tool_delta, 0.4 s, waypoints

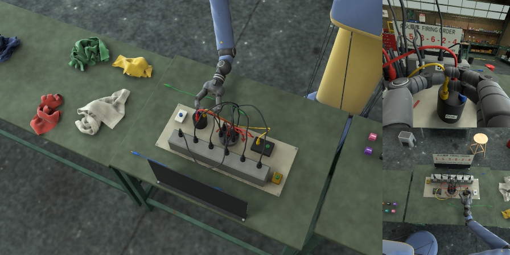R -95 1638 952, -42 13 -90, -91 -5 42, 0, tips 0 -13 157, 15 5 159, -15 13 160. Base. Camera 2623, -8 88 47, 100 9 0

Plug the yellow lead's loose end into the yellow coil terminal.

R486500499500500500500t500517489i500486491m500484491
